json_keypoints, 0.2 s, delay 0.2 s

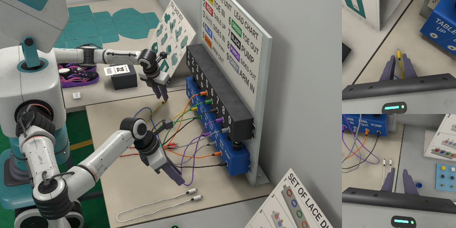R 450 -378 1022, 50 -1 -87, -2 -100 0, 26. L 573 271 892, 28 25 -93, 67 -74 1, 26. Base. Camera 144 -1413 2047, 22 78 -58, 96 -28 -2
{"right": {"points": [390.0, -377.6, 1125.6, 450.5, -355.2, 1021.8, 449.6, -401.5, 1021.6]}, "left": {"points": [539.5, 241.1, 1003.1, 588.7, 253.7, 892.0, 558.1, 287.6, 891.7]}, "base": [0.0, 0.0, 0.000]}

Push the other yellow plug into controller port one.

{"right": {"points": [390.0, -377.3, 1125.6, 450.7, -355.1, 1021.8, 449.8, -401.4, 1021.7]}, "left": {"points": [547.3, 247.8, 977.5, 596.2, 260.7, 866.3, 565.5, 294.4, 866.1]}}
